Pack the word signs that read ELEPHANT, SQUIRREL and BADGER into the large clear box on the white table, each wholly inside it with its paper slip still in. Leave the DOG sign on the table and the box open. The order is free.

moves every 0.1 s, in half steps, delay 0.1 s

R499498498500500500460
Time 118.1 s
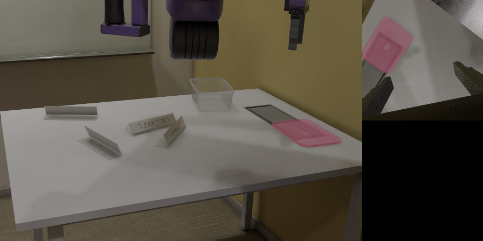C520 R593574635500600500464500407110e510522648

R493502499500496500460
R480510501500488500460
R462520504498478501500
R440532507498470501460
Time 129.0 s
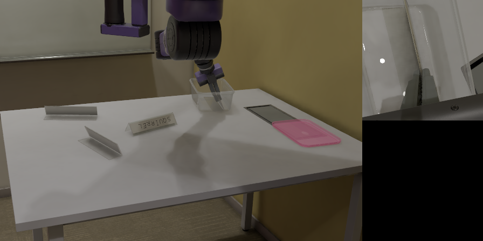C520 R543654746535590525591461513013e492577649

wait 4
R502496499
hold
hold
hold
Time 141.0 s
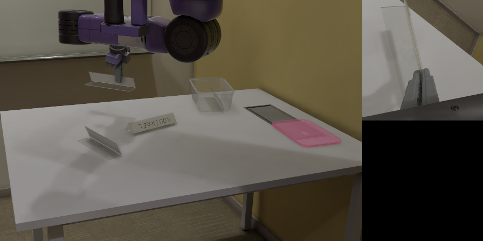C520 R444628717498590543540461583003e424557604

R604498531502530499500
R604498531502530499500
R603494532500530500500
R602498530500530500500
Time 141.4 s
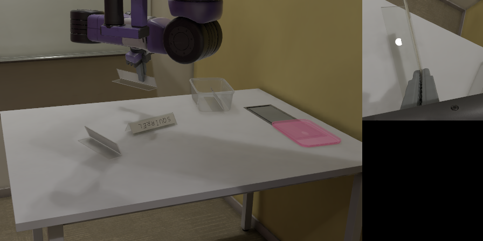C520 R466628724508590543558461571003e431558614

R602498530502530499500
R602498530502530499500
R603498529500530500500
R603496527500530500500
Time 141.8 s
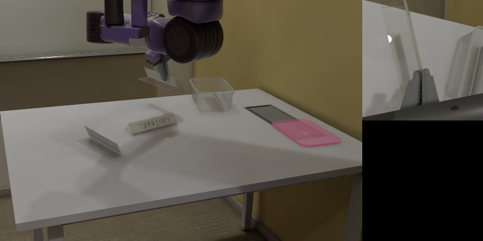C520 R489628731518590540573461556003e440560625

R601496528500530500500
R601498528502530499500
R601498528502530499500
R601498528501530502500
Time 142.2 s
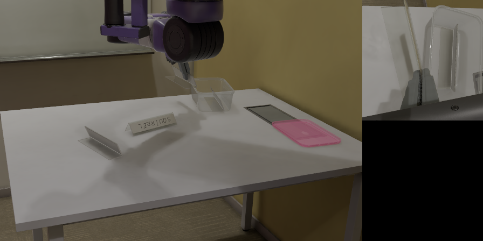C520 R511629738527590534584461538003e454562636

R598496527501530502500
R590496525502528499500
R566496517502522499500
R541496510502516499500
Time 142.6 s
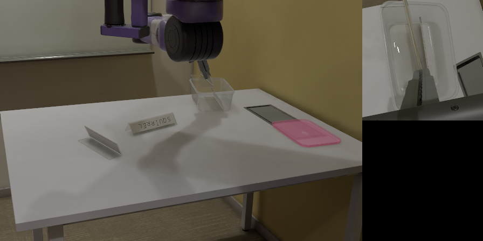C520 R532629744534590527590461518003e473563646

R518498504
R504498500500502500500
hold
R501494497
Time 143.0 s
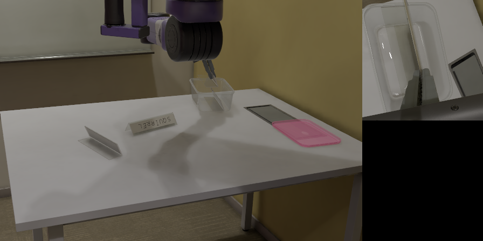C520 R536629745535590526591461513003e479564648

R501498497
R499512498
R499528498
R500548500
R500562500
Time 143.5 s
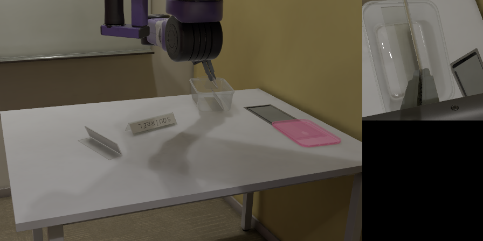C520 R536633745535590526591461513003e480566648

R504566500
R506562499503500501500
R509552500
R509540500
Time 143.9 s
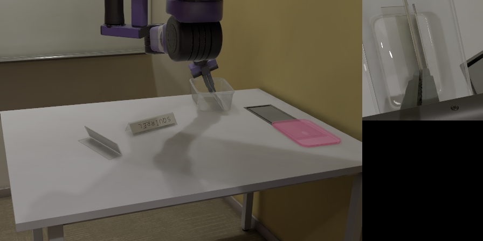C520 R536647745535590526591461513003e483573648

R506524499
R504514498500500500511
R502504499
hold
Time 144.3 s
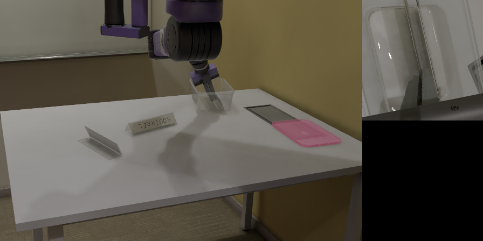C520 R538654745535590526591461513003e487577648

hold
hold
hold
R495482494
R490462489
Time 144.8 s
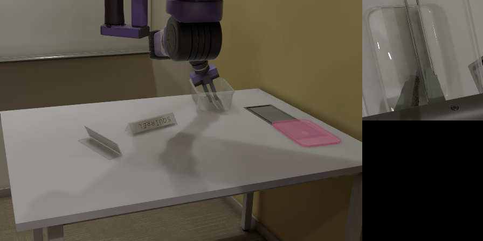C520 R538655745535590526591461513014e487577648

R484434486
R481412481498502501540
R468408469497510504540
R460418453497520506540
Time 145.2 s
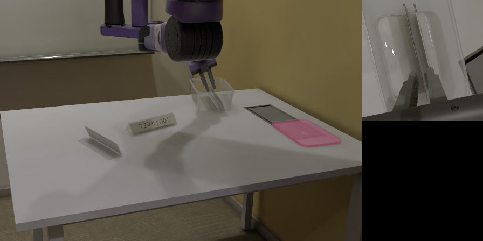C520 R534639742535590525592462512029e478570647

R443444435494528510540
R430470419493534513500
R427490412493534513500
R424496411493534513500
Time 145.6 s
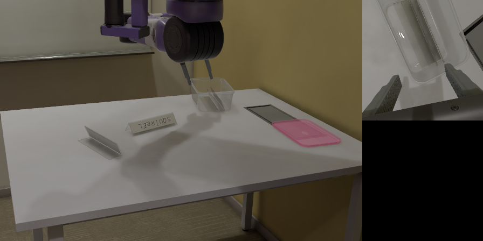C520 R521629727531594515595469493079e463562642

R424502411493536513500
R424504411494536514500
R424504411496536514500
R422506412497534515500
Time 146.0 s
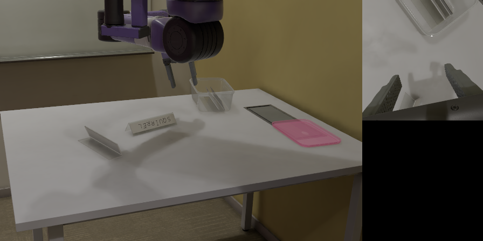C520 R504630708524597505593479469079e448560632

R420508413497534515500
R423508414499534514500
R424510416500534513500
R425510417500534513500
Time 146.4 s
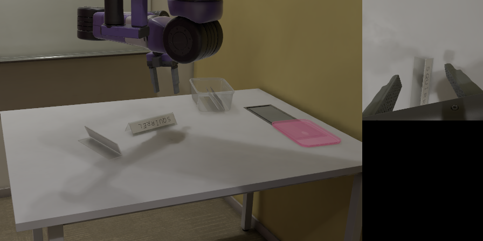C520 R489632692515599500585487449079e435557619

R426508419501534515500
R431508425501532515500e459492436
R449504446501524511500
R469504467501518506500
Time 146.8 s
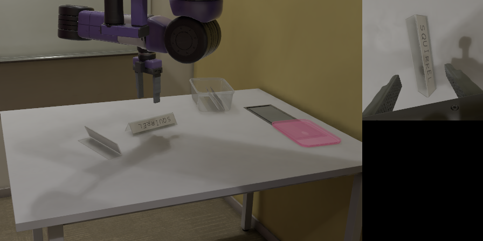C520 R471634673503600499569498427079e424554604

R485500485500510504500
hold
hold
R502498499
R501500497
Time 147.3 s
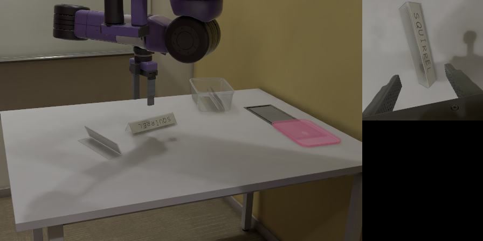C520 R468635670500600500564500423079e422553599

R495514494
R487530489
R479548482
R476564476
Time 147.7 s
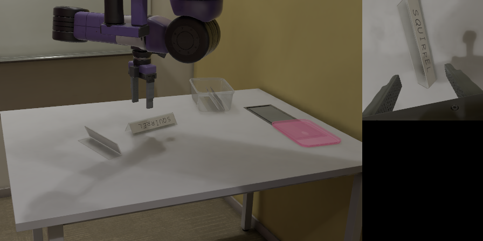C520 R467638669500600500564500423079e422555598

R484572482
R490572489
R495562496
R499548498
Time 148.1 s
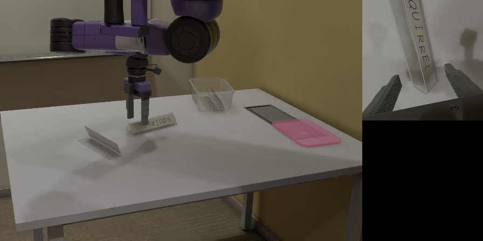C520 R463654665500600499564499423079e420564594

R502532499
R502518499
R502506499
hold
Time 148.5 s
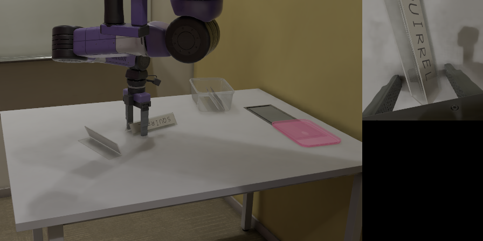C520 R463662665500600500564500423079e421569595

hold
R502500499499500498475
hold
hold
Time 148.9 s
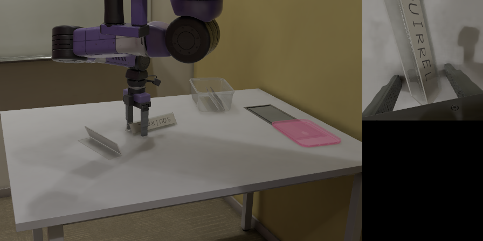C520 R463662665500600500564500423076e421569595

hold
hold
hold
R503494496500500500496
R503484496
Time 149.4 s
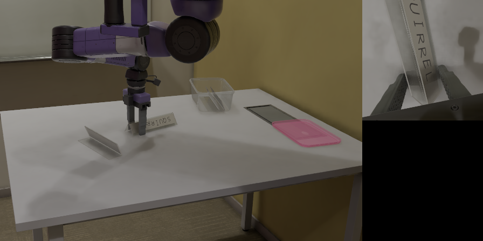C520 R463662665500600500564500423058e421569595

R500466500
R500450500
R500440500
R502438499
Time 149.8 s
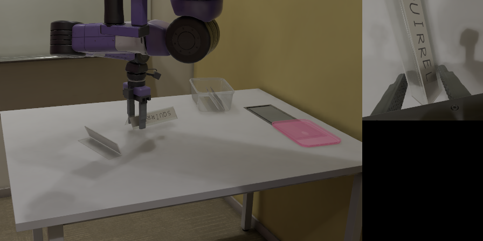C520 R463654665500600500564500423058e420565594

R503452501
R502470499
R502484499
hold
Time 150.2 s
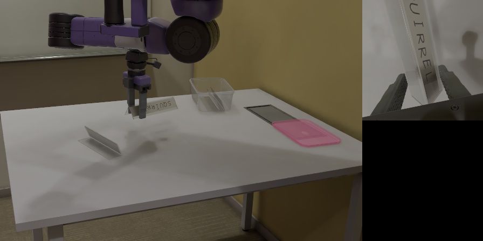C520 R463646665500600500564500423058e420559594

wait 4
R500498500
hold
hold
hold
R508490507497494499500
R519482515495488496500
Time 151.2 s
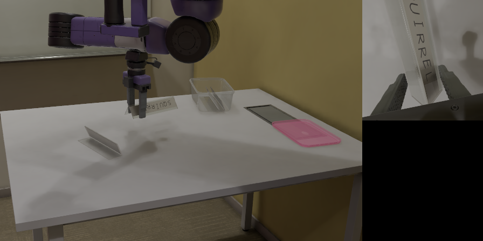C520 R463646665500600500565500424058e420559594

R532468526495482494500
R546456539495476494500
R562452553495474494500
R571454562495474494500
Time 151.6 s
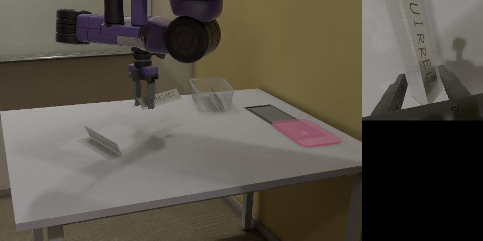C520 R471638672505600496576493435058e423557601

R577464568495474491500
R579474569495474491500
R580484571496474493500
R581492573498474492500
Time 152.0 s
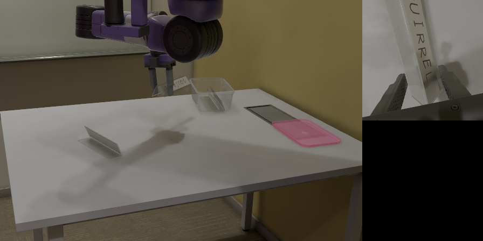C520 R488632688512599493587486452058e434555618

R582496574499474489500
R582498574500474491500
R581498573498474492500
R579500573500474491500
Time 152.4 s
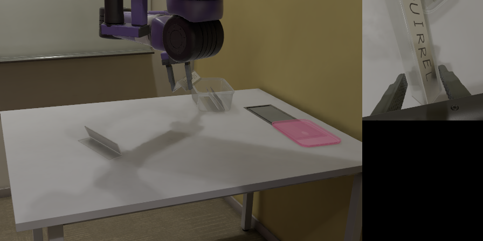C520 R504632702519598493593480468058e449558633

R579500573500474491500
R582498574500474491500
R580498575502474490500
R578500574503472492500
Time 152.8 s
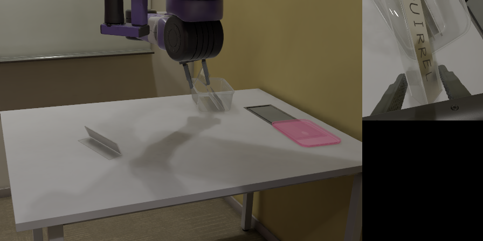C520 R524632721528596496595472490058e468560644

R571498567503472492500
R562496558504476491500
R540496542503480494500
R525496525502484495500
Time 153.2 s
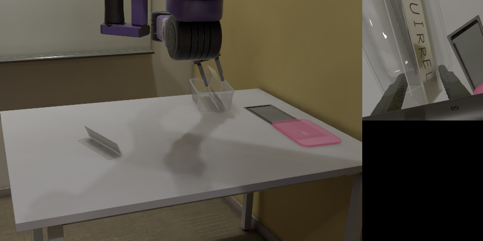C520 R537632733534594501594466507058e489562651

R510496511503492496500
hold
hold
hold
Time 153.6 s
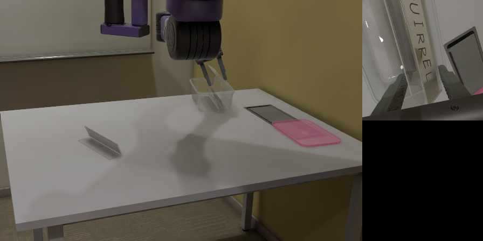C520 R541632737536593505592464513058e493563652

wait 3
R499494498
hold
hold
R501496497
hold
R499506498
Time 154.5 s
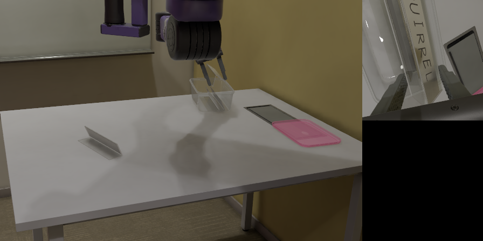C520 R541632737536593505592463513058e492563652

R499526498
R501548497
R501566497
R500570500
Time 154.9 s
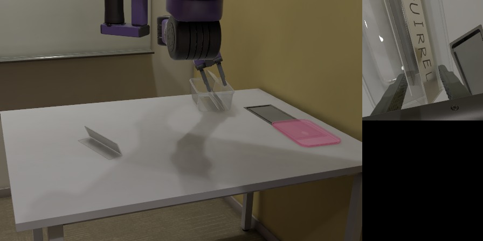C520 R541640737536593505592463513058e494566652

R500562500
R499544498
R499524498
R499512498501500502512
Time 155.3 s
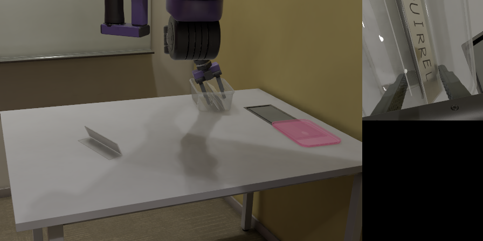C520 R540653737536593505592463513058e499573651

R500502500
hold
hold
hold
